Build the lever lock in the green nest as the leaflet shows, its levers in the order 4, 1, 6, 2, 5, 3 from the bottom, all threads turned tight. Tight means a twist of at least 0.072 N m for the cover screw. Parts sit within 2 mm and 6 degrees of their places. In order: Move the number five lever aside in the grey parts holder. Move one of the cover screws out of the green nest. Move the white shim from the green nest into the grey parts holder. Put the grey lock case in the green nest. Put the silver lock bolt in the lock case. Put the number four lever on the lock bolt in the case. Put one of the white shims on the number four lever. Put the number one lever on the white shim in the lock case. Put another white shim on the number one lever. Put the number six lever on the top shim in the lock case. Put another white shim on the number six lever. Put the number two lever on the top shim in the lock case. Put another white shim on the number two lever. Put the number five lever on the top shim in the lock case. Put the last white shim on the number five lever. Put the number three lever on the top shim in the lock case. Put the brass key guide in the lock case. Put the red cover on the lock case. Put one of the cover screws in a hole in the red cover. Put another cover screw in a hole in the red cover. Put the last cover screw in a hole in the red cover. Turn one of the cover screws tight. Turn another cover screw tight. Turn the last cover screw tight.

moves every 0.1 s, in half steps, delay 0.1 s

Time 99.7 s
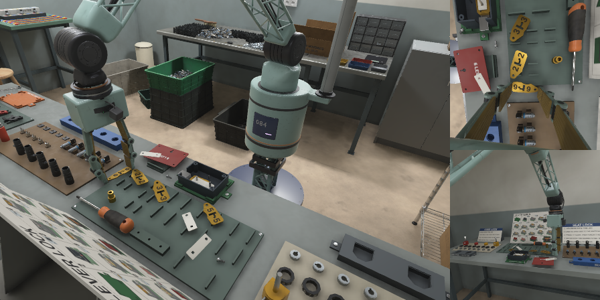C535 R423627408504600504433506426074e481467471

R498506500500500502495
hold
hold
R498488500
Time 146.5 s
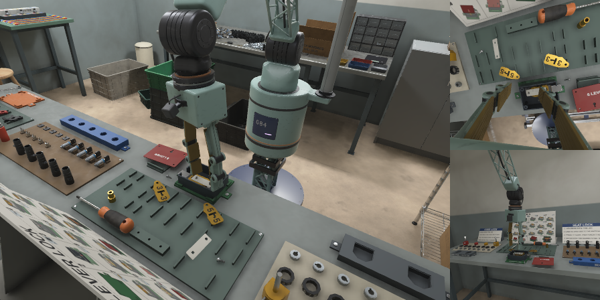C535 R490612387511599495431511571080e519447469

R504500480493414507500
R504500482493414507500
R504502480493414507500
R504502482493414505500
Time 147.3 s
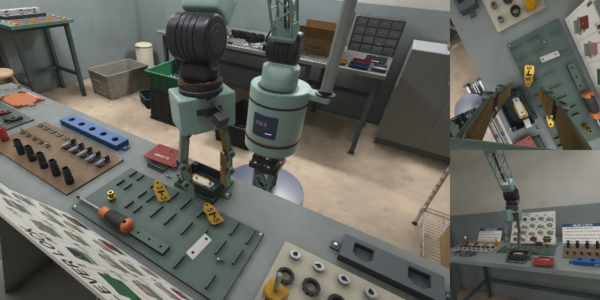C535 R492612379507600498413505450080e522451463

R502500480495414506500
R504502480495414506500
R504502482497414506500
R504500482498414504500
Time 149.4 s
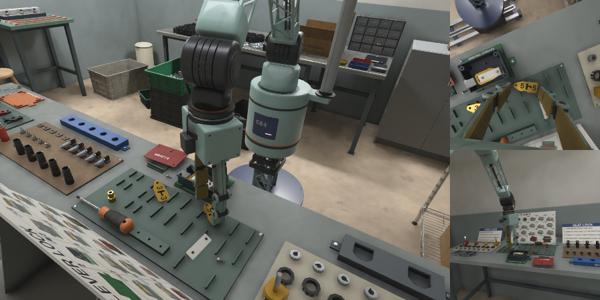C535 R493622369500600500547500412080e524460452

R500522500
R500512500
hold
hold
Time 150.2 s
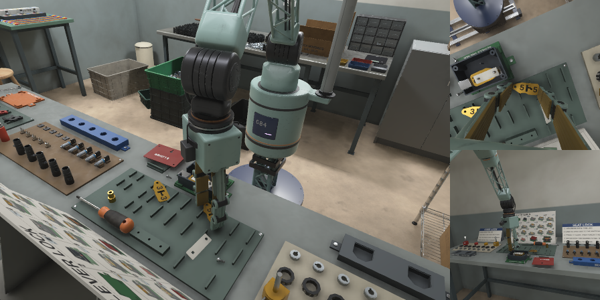C535 R493625369500600500547500412074e524461451

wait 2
R500484500
R500468500500502500500
R500458504500508500500
R499464506500516500500
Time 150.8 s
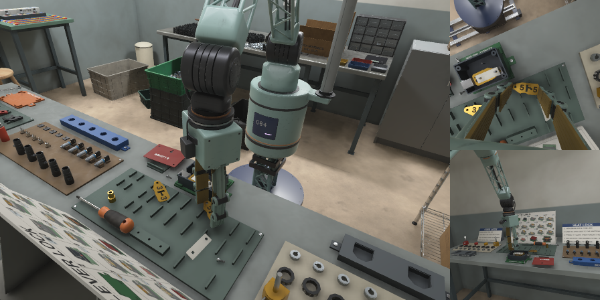C535 R493620369500600500546500411074e525458453

R497474514502534500500
R496482520502554500500
R496494526500566500500
R495496530500572500500
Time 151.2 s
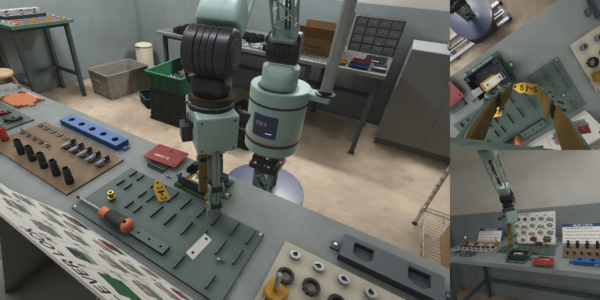C535 R493616372500600500523500403074e525455456

R493498529500572500500
R493498527502572500500
R493498527502572500500
R495498530502574500500
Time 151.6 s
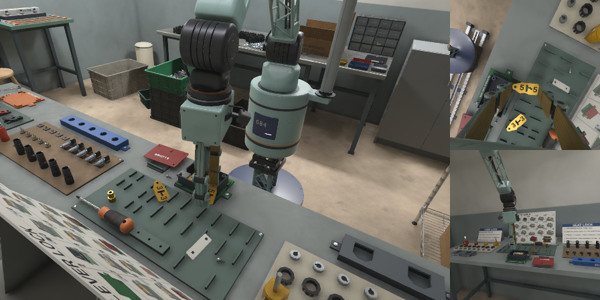C535 R491615378500600500463500407074e524452461

R495498530502574500500
R495498528502574500500
R495496528502574500500
R495498530500574500500
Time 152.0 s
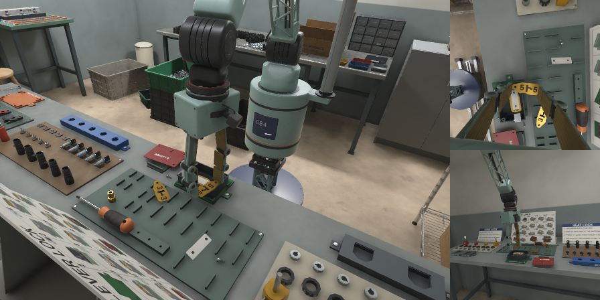C535 R490615385500600500419500441074e524449464

R493498529500574500500
R493498529500574500500
R493496527502574500500
R495498528502572500500
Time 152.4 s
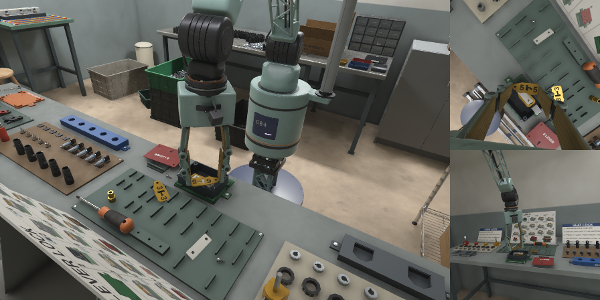C535 R489614391500600500400500494074e523446468

R495500528502570500500
R496498526500564500500
R496502520500548500500
R497506512500532500500
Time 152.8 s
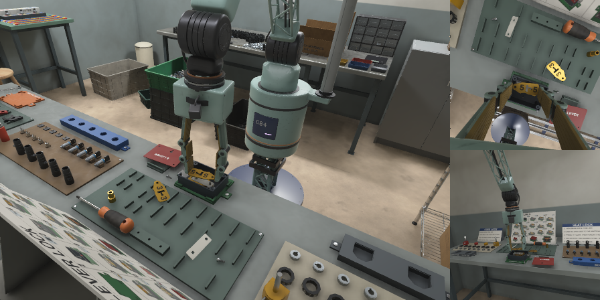C535 R488614397500600500409500542074e523444471

R500512504502516500500
R500514502502506500500
R500512500
hold
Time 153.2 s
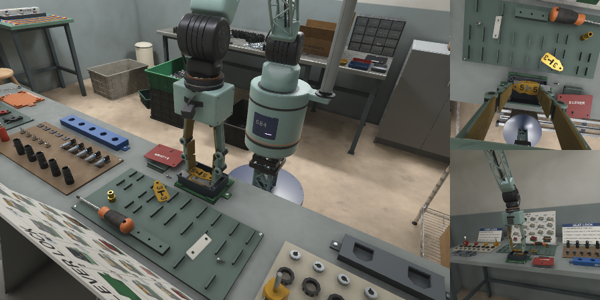C535 R487617398500600501415499552074e522445470

R500500502498500500500
hold
hold
R500506498
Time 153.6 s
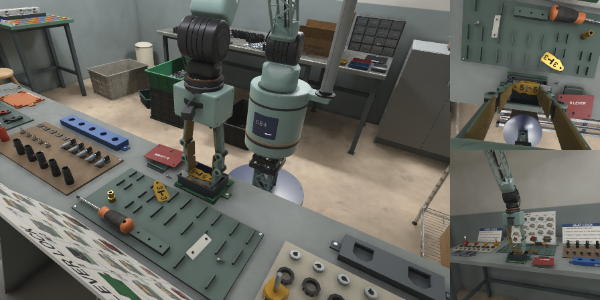C535 R487617398500600500415500552074e522445470

R500512498502502500500
R500514498
R500514500
R500512500
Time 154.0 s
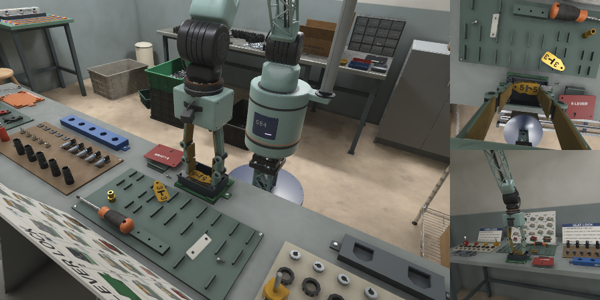C535 R487619398500600501415499553074e521447468

R500512500
hold
hold
R500500500500500498510
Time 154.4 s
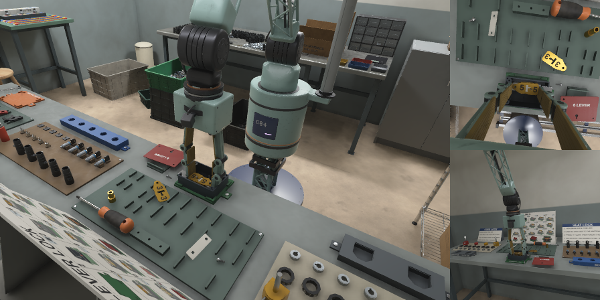C535 R487621398500600500415499553074e521447467

R500500500500500498503
R500500500500500500500
hold
hold
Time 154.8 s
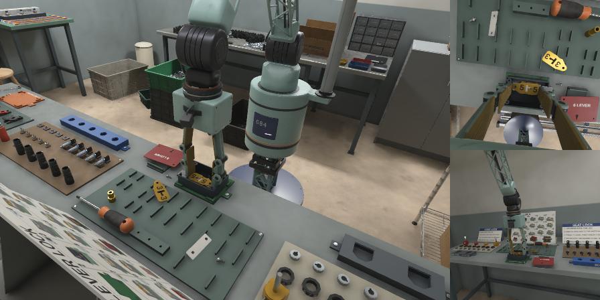C535 R487621398500600501415500553077e521448467

hold
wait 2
R500486498500498500500
R501472492502492500494
R501470470506474503500
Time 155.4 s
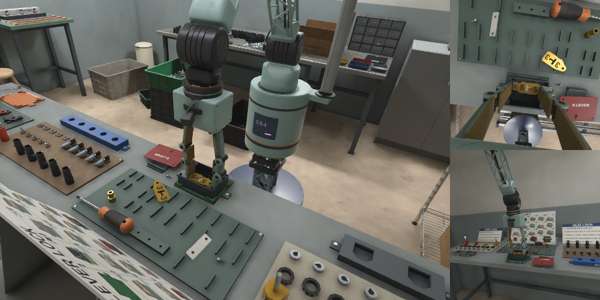C535 R487618397500600501414500551077e521446468

R501482446514452505500
R503494426520436506500
R504498414523426508500
R503502408525422510500
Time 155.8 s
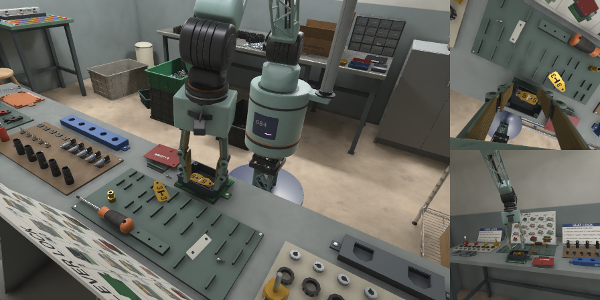C535 R488615383494599512401493509071e525455457

R505502408527424511500
R503500408527426511500
R503502406529428511500
R503502408531432513500
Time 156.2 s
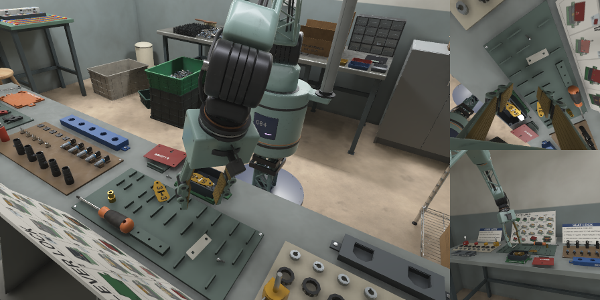C535 R489614364478594525412492454071e533471439

R505502410531436515500
R505504424527448513500
R502506440521460512500
R500514462513476509500
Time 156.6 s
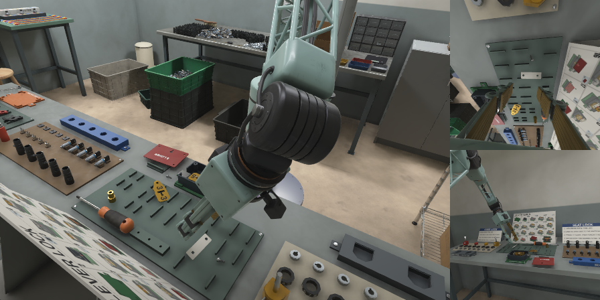C535 R490615347461586532436500423071e541489424

R502518480505486507500
R499520492
R500522498
hold
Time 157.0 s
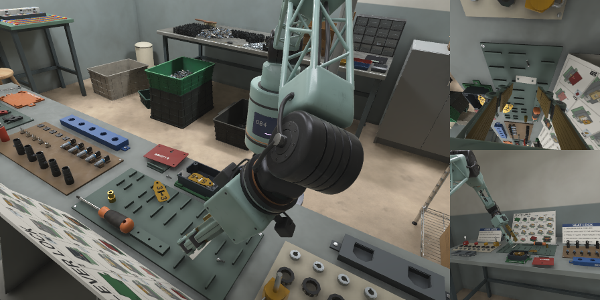C535 R490618345457584532440500420071e543493422

R500504500
hold
hold
hold
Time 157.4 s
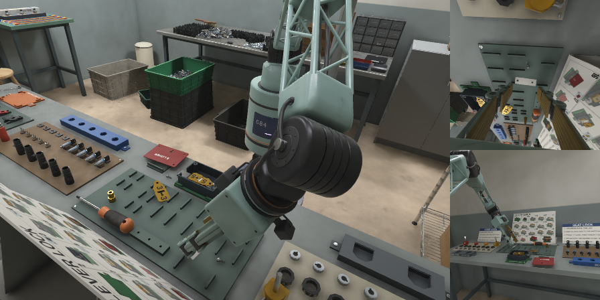C535 R490619345456584532441500420071e543493421

R500512500
R500522500500498498500
R500526500
R500518500
R500516500498500500500
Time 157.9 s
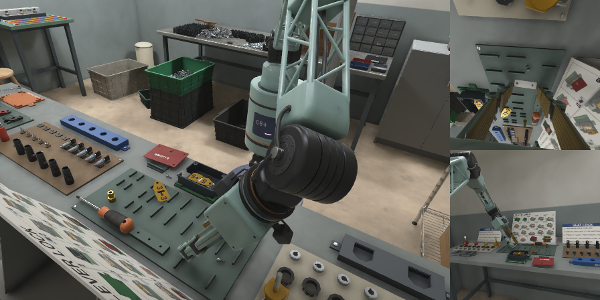C535 R490623345457585532441500419071e543495420

R500514500
R500508502
R500506500500500500490
hold
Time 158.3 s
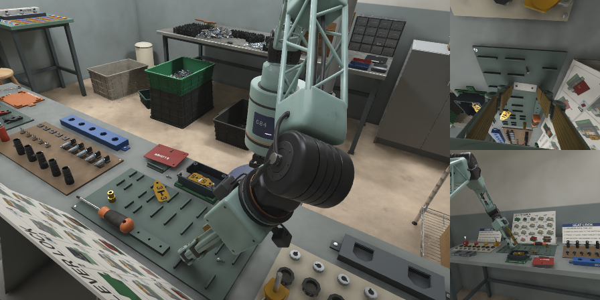C535 R490625345457585531441500419071e543496420

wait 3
R500506502500500500495
hold
hold
R500496502
R500486504498502500500
